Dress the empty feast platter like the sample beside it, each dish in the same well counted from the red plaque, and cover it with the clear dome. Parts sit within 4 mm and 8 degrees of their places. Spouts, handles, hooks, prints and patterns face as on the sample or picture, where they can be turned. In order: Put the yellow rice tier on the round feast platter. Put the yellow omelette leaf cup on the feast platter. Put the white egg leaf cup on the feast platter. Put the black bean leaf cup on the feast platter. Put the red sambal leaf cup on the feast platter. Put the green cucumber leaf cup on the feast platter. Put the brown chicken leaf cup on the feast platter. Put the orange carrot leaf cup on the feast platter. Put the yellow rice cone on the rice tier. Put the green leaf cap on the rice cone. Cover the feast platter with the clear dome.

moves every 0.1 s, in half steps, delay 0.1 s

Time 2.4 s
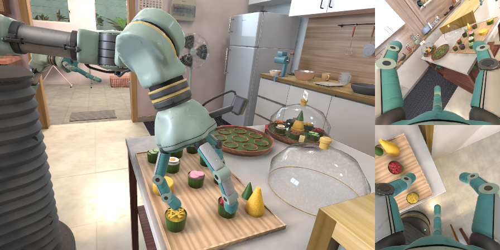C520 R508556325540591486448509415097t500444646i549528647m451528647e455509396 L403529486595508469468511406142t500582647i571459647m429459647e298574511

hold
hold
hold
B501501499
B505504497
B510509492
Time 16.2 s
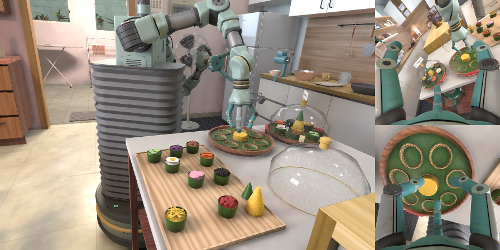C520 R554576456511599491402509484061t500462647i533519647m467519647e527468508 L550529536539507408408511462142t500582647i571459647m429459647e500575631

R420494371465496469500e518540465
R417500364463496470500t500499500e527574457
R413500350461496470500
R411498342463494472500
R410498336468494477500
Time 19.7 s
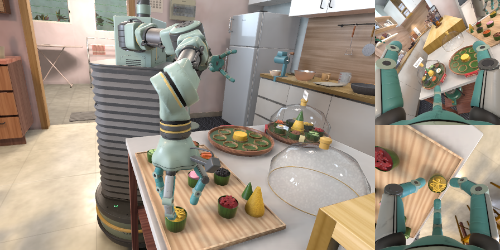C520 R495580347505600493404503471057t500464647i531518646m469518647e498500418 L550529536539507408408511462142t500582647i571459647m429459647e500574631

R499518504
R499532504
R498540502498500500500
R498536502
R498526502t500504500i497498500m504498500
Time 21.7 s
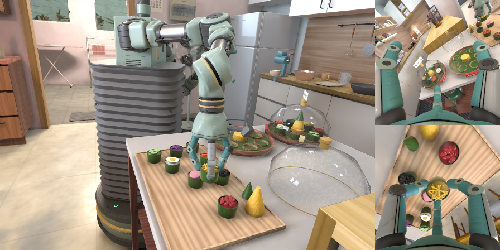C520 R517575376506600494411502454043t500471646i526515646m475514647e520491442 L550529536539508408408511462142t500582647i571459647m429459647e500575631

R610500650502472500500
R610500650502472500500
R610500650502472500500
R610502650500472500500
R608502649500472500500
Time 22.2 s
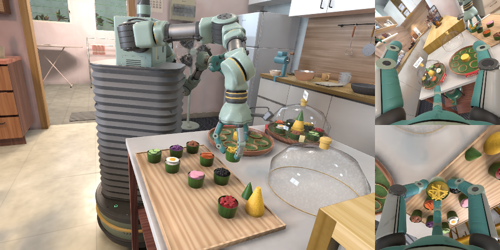C520 R539576404507600495421502438043t500471646i526515646m475514647e531489469 L550529536539507408408511462142t500582647i571459647m429459647e500575631

R609502648500472500500
R608502649502472500500
R609502648502472500500
R607500647502472500500
R605502645500474500500
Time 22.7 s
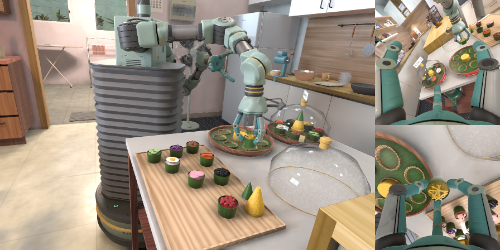C520 R560577433507600496434502425043t500471646i526515646m475514647e534489494 L550529536539507408408511462142t500582647i571459647m429459647e500575631

R599504636500474498500e492512576
R581516612500480498500e494516552
R560526581502484498500e496518527
R534534549e499522508
R516532524e502522498
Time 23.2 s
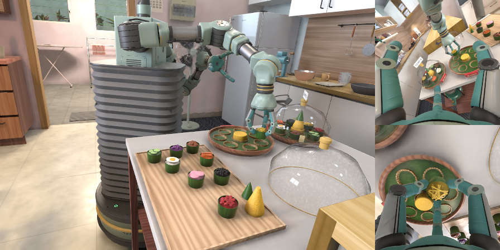C520 R576580455508600497446502416043t500471646i526515646m475514647e533492508 L550529536539507408408511462142t500582647i571459647m429459647e500575631

R503522508e501518496
R498512502e501514496
Re501504494
hold
hold
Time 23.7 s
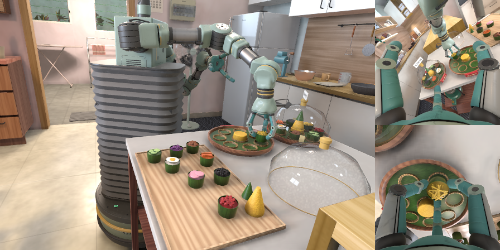C520 R578584458509600498447503415043t500471646i526515646m475514647e533494508 L550529536539507408408511462142t500582647i571459647m429459647e500575631

Ri493495498m508497498
R498498498498500500500
R497504496
R497512494
R497518494
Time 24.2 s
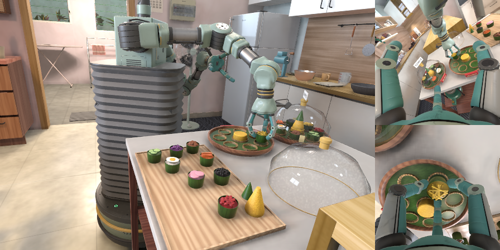C520 R578584457508600497447502415043t500471646i527515647m475515647e533494508 L550529536539507408408511462142t500582647i571459647m429459647e500575631

R497518496t500504499i494496498m506497498
R498514498t500502500i498499500m502499500
R498508498t500499500i501500500m499500500
Rt500498500i502501500m498501500
Rt500497500i503502500m497502500
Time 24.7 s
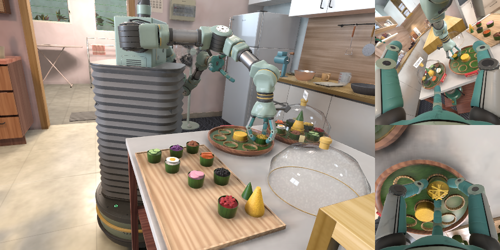C520 R578587457508600497447502415046t500469647i528515647m474515647e533497507 L550529536539507408408511462142t500582647i571459647m429459647e500575631

R498498500t500497500m497502500
R498494500i501501500m497502500
R498484500
R498470498t500499500m499500500
R493438495
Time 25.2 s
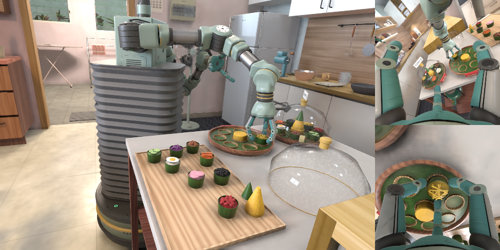C520 R578587457508600497447502415053t500466647i530517647m471518647e533496507 L550529536539507408408511462142t500582647i571459647m429459647e500575631

R484410490e494438503
R455404475500500502500e492426501
R424416456t500498500i502501500m498501500
R388450433501500504500
R363478417
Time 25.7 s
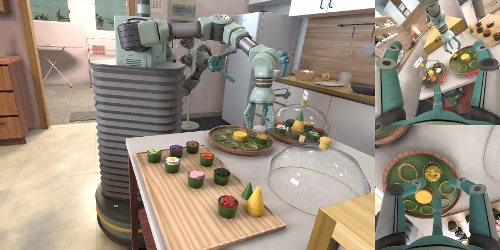C520 R569571451508600497447502415056t500464647i531517647m469518647e531483508 L550529536539507408408511462142t500582647i571459647m429459647e500574631

R347498408501500506500
R340504403
R338508403501500506500
R338508403
R338510403501500506500
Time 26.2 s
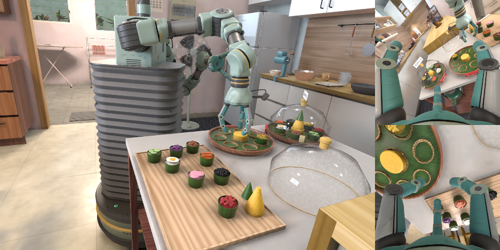C520 R540572433505600498447501415057t500464647i532518647m469518647e533481497 L550529536539507408408511462142t500582647i571459647m429459647e500574631

R338510403
R338510403501500506500e494516375
R336510403e486518366
R340508405501500506500e477520362
R347510410
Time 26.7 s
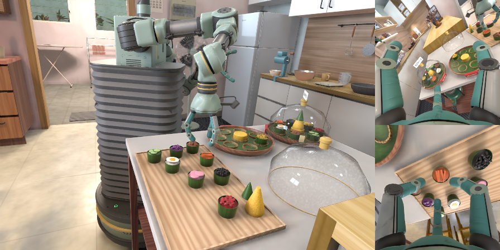C520 R509574414502600499447500415057t500464647i532518647m469518647e531484473 L550529536539507408408511462142t500582647i571459647m429459647e500574631

R372514426501500504500
R400524444
R438528466
R467528483
R487520494
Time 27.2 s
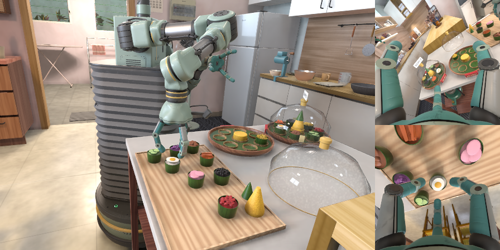C520 R492578403501600500447500415057t500464647i532518647m469518647e527488457 L549529536539508408408511462142t500582647i571459647m429459647e500575631

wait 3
R498498502
hold
R498498502
hold
R498498500
hold
hold
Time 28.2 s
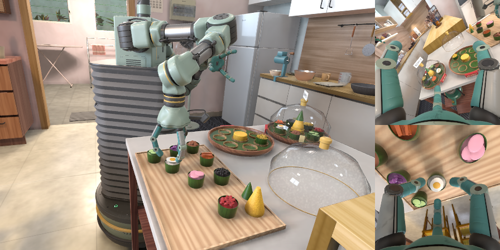C520 R491580403500600499447500415057t500464647i532518647m469518647e527491455 L550529536539507408408511462142t500582647i571459647m429459647e500575631

R498508502500500502500
R499520504502500502500
R499534504
R499542504
R498538502
R498528502t500505500i495498500m505497500
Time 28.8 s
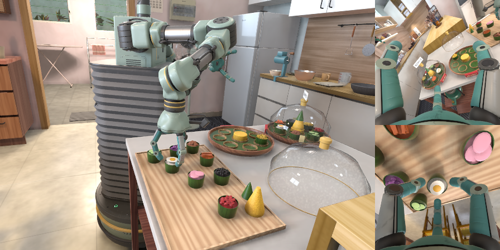C520 R491585403499600500447500415057t500464647i532518647m469518647e527494454 L550529536539507408408511462142t500582647i571459647m429459647e500575631

R498516502t500506500
R498508502t500506500i495497500m505497500
Rt500506500i495497500m505497500
R498498500t500506500i495497500m505497500
R498488500t500502499i497499499m503498499
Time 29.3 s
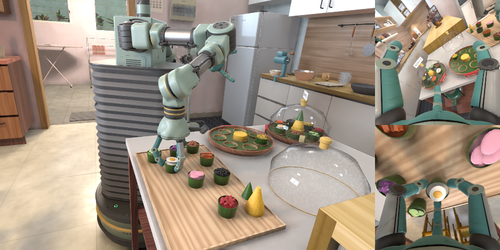C520 R491589403500600500447500415045t500470647i527515647m473516647e527497454 L550529536539507408408511462142t500582647i571459647m429459647e500575631

R498474500t500505498i493496497m507496497
R498438500t500506497i492495496m508495496
R498404502
R500398502
R498414502i493496498
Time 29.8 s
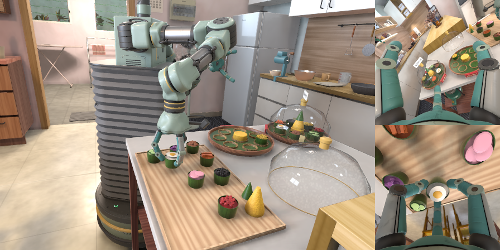C520 R491580403500600500447500415043t500471647i526515646m475515647e527489455 L550529536539508408408511462142t500582647i571459647m429459647e500575631

R498446502
hold
hold
hold
hold
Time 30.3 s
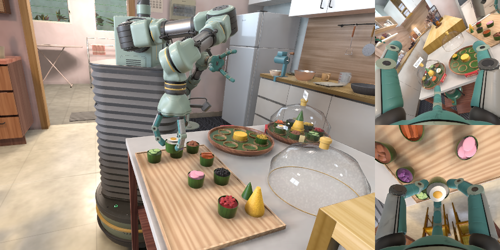C520 R491572403500600500447500415043t500471646i526515647m475515646e526484456 L550529536539507408408511462142t500582647i571459647m429459647e500575631

B500500501
B498500508
B494500522
B489500540
B484499554
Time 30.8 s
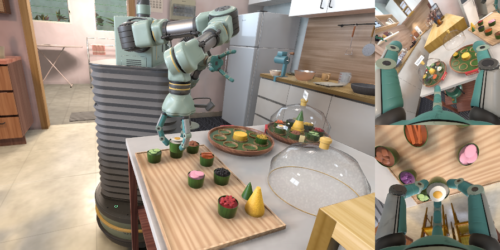C520 R495572405499600501450500413043t500471646i526515647m475515646e528484459 L549529540542508410410511459142t500582647i571459647m429459647e497575633

B481499565
B479499572
B479499575
B480498573
B482498567
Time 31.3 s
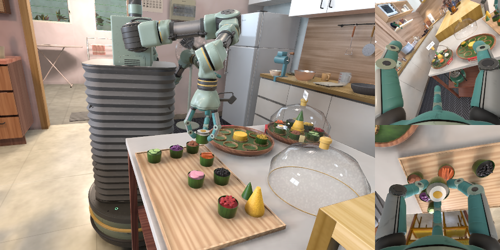C520 R519571425499600500474500403043t500471646i526515647m475515646e537484486 L535529569564507424424511437142t500582647i571459647m429459647e460575645

B484499557
B487500544
B492500529
hold
hold
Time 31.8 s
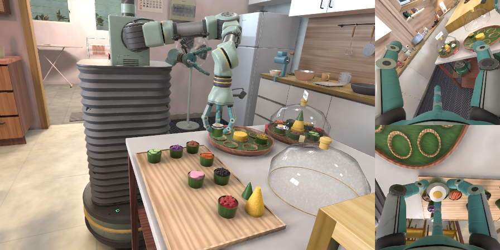C520 R529571437500600500488500401043t500471646i526515647m475515646e539484501 L525529582574507434433511426142t500582647i571459647m429459647e440575647

hold
hold
hold
hold
hold
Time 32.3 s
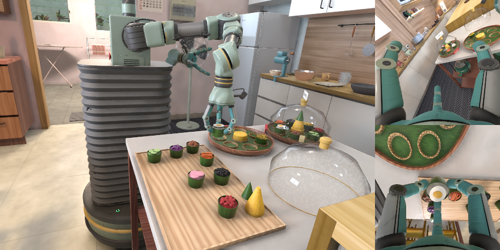C520 R529572437499600500488500401043t500471646i526515647m475515646e539484500 L526529582574507433433511427142t500582647i571459647m429459647e441575647

hold
hold
R501498508i493495497m507497498
R503500518
R513506544500498500500
R522512573
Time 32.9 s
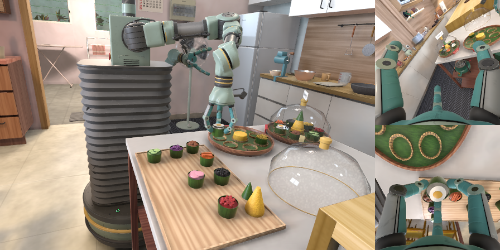C520 R530572438499600500488500401043t500471646i526515646m475515646e539484501 L526529582574507433433511427142t500582647i571459647m429459647e441575647

R533518602500496500500
R540520623500496500500
R544522633500494498500
R547524636
R545524637502494498500
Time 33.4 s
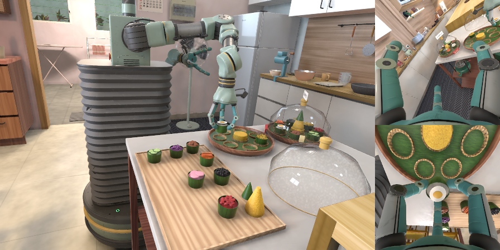C520 R538576461500600500491500400043t500471646i526515646m475515646e535485523 L526529582574507433433511427142t500582647i571459647m429459647e441575647

R544524631
R537524612502496500500m506495498
R528524587
R517524556500498500500
R509524529
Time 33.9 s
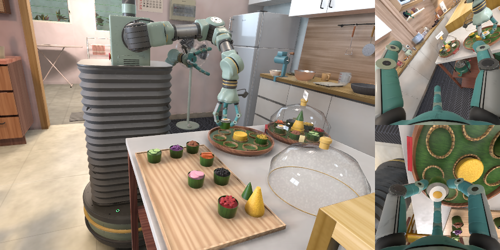C520 R545581480500600500493500400043t500471646i526514646m475515647e529486538 L526529582574507433433511427142t500582647i571459647m429459647e441575647

hold
R500508502
hold
hold
hold
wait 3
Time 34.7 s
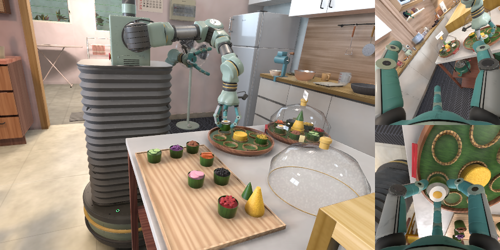C520 R545584483500600500493500400043t500471646i526514646m475515647e528488540 L526529582574507433433511427142t500582647i571459647m429459647e441575647

hold
R497506496
R497514496
R497520496
R498520498t500505499i495497499m505497499
R498514498t500502500i498499500m502499500
Rt500499500i501500500m499500500
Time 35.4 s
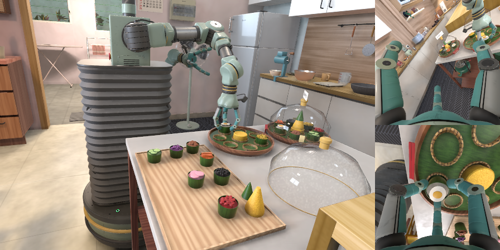C520 R545587483500600500493500400044t500471647i526515647m474515647e529491540 L526529582574507433433511427142t500582647i571459647m429459647e441575647

R500502500t500498500i502501500m498501500
Rt500497500i503501500m497502500
Rt500497500i503501500
R498494498i501501500m498501500
R498486498t500498500
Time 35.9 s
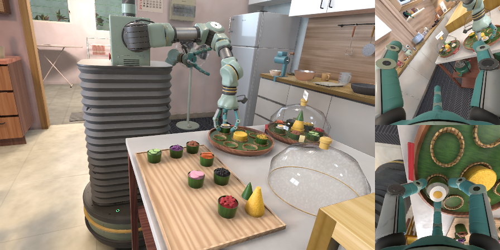C520 R545588483500600500493500400051t500467647i530516647m471517647e529491540 L526529582574507433433511427142t500582647i571459647m429459647e441575647

R498472498i500501500
R497442496
R496412488500502500500
R490394465500506500500
R485398434500514500500t500498500i502501500m498501500
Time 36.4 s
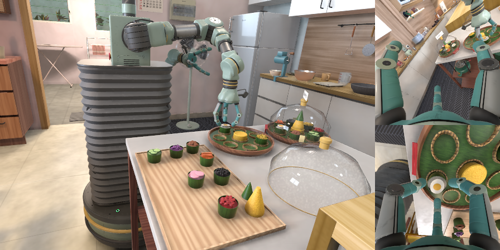C520 R545579482500600500493500400052t500466647i529517647m471517647e528486540 L526529582574507433433511427142t500582647i571459647m429459647e441575647

R476428392500524500500
R471462361500530500500
R465492337500534500500
R464506328500536500500
R461514324500538500500
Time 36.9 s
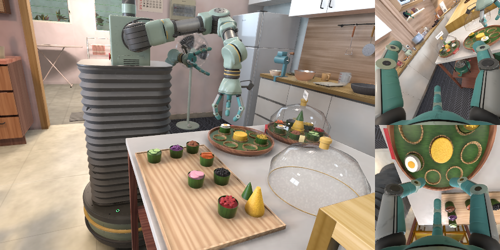C520 R541568460500600500477500403056t500464647i531518647m469518647e533478525 L526529582574507433433511427142t500582647i571459647m429459647e441575647

R461514324500538500500
R461514322500538500500
R461514324500538500500
R461514324498538500500
R461516326498538500500
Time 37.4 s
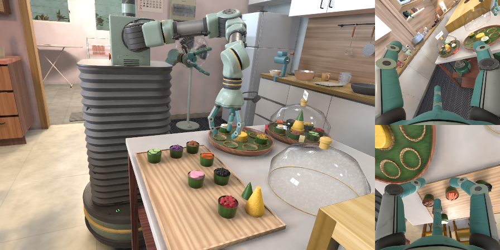C520 R535572426500600501453501412057t500464647i531518647m469518647e539482492 L526529582574507433433511427142t500582647i571459647m429459647e441575647

R462514330498538500500
R463514338498536498500
R468520367498530498500
R476526401498522498500
R484530442
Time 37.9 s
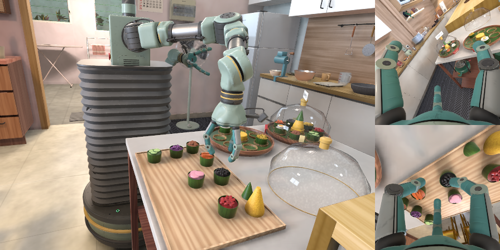C520 R528576394500600500433500426057t500464647i531518647m469518647e532490458 L526529582574507433433511427142t500582647i571459647m429459647e441575647

R491528471
hold
R498510498500502500500
R498502500
hold
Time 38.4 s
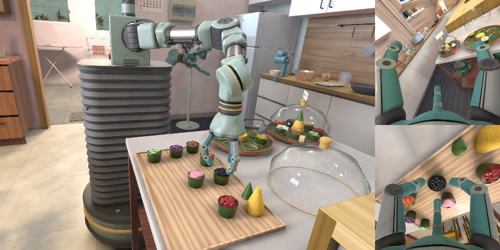C520 R527580390500600500431500428057t500464647i531518647m469518647e530493454 L526529582574507433433511427142t500582647i571459647m429459647e441575647

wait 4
R498496502
R499496504
hold
hold
hold
R496506503
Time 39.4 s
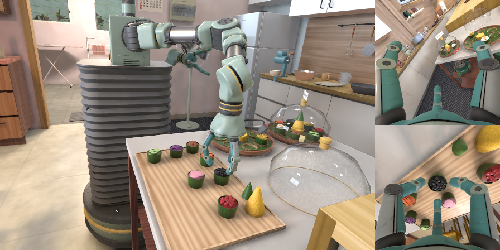C520 R527580390500600500431500428057t500464647i531518647m469518647e530494455 L526529582574507433433511427142t500582647i571459647m429459647e441575647

R496516503
R496530503
R498538502
R498536502500500498500
R498528502t500505500i496498500m505497500
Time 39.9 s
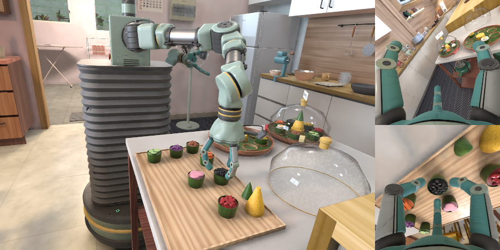C520 R527585390500600500431500428057t500464647i531518647m469518647e530496454 L526529582574508433433511427142t500582647i571459647m429459647e441575647

R498516502t500506500i495497500
R498508502t500506500m506497500
Rt500506500i495497500m506497500
R498498502t500506500i495497500m503499500
R498484502t500502499i497498499m504498498
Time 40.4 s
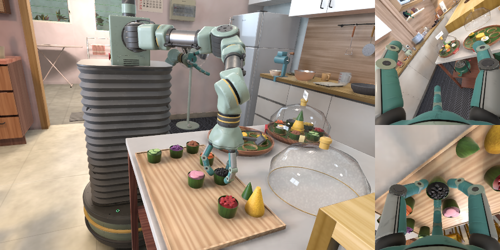C520 R527588391500600500431500428044t500471647i527515647m474515648e530499454 L526529582574507433433511427142t500582647i571459647m429459647e441575647

R502470510500498500500t500505497i493496497m508495496
R515444532500496500500t500505498
R534426561500492500500t500505499i494497498m506496498
R559430600500488500500t500505499i493497498m507497498e537440601
R576448629500484500500t500506498m507496498e541452625
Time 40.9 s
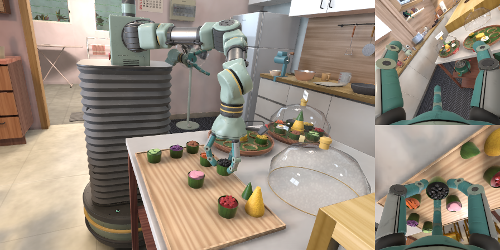C520 R530581395500600500433500426043t500471647i526515647m474514647e532494458 L526529582574508433433511427142t500582647i571459647m429459647e441575647

R588470652500482500500m508496498e538462646
R593482661500480500500
R594490665500480500500i493496497
R594490665500480500500
R594490665500480500500
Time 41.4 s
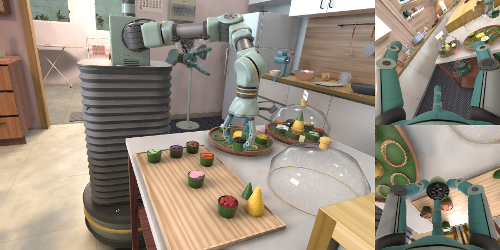C520 R548576424500600500442500419043t500472647i526515646m474515647e539487484 L526529582574508433433511427142t500582647i571459647m429459647e441575647

R596490667500480500500
R596492667500480500500
R596492665502482500500
R591494661502482500500
R585500650502482500500
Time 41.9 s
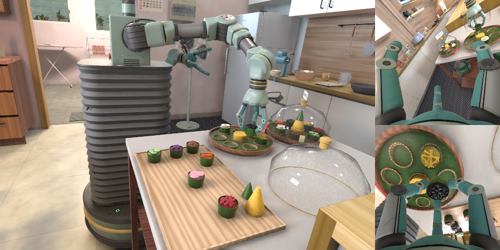C520 R568575459500600500454500411043t500472647i526515646m474515647e537485514 L526529582574507433433511427142t500582647i571459647m429459647e441575647

R568522620500486500500
R549542587500490500500
R527550550
R512542522
R503526508
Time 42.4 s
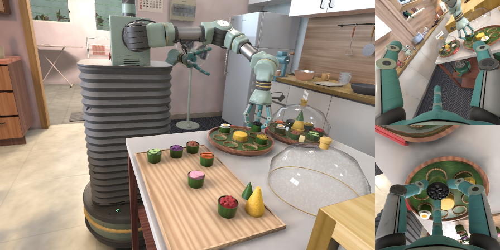C520 R578581475500600500460499408043t500472647i526515646m474515647e536490523 L526529582574507433433511427142t500582647i571459647m429459647e441575647

hold
hold
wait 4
R498498498
Re501496494
hold
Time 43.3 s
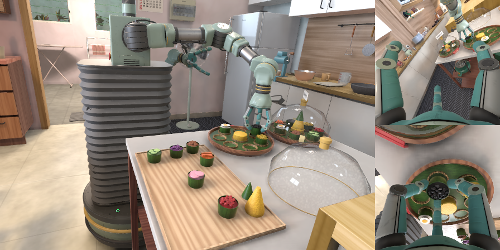C520 R578583476500600500460500408043t500472647i526515646m474515647e536493523 L526529582574507433433511427142t500582647i571459647m429459647e441575647

hold
hold
hold
R498506498
R498516498
R498520498
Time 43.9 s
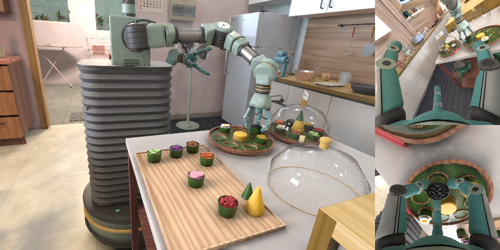C520 R578584476500600500460500408043t500472647i526515646m474515647e536492522 L526529582574507433433511427142t500582647i571459647m429459647e441575647

R498520500t500504499i495497499m507497498
R498512500500498500500t500501500i498499500m502499500
R498508500t500499500i501500500m499500500
Rt500498500i502501500m498501500
Rt500497500i503502500m497502500
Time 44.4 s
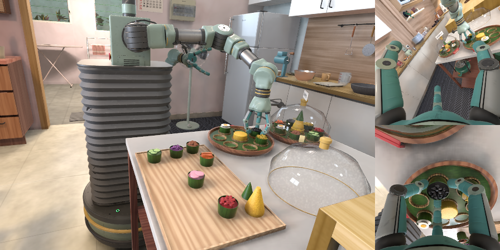C520 R578587476500600500461500408045t500471647i527516647m474515647e536495522 L526529582574507433433511427142t500582647i571459647m429459647e441575647

R498498498t500496500m497502500
R498494498m497502500
R498484498
R498470498
R495436497500500498500
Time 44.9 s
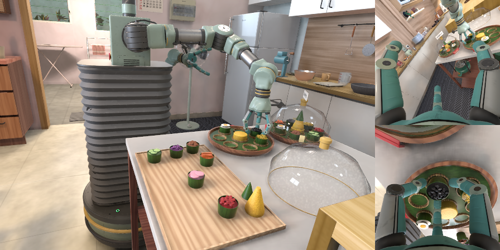C520 R578587475500600500461500408053t500466647i530517647m470517647e536495522 L526529582574507433433511427142t500582647i571459647m429459647e441575647

R492406489497500494500
R480390465492496487500m501500499
R465398433485494480500t500498500i502501500m499501499
R446430395477490473500
R433464365470486468500t500498500
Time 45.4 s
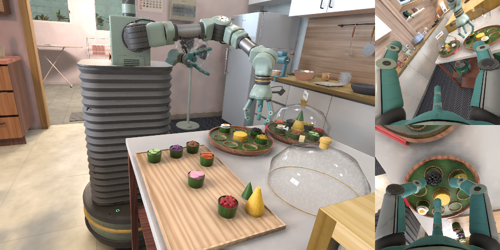C520 R576572471505600497462499407054t500466647i530518647m470518647e534484525 L526529582574507433433511427142t500582647i571459647m429459647e441575647

R422490345466484465500m499500500
R418504335462484464500
R416510331462484466500
R415510329465484471500
R415510329470484479500
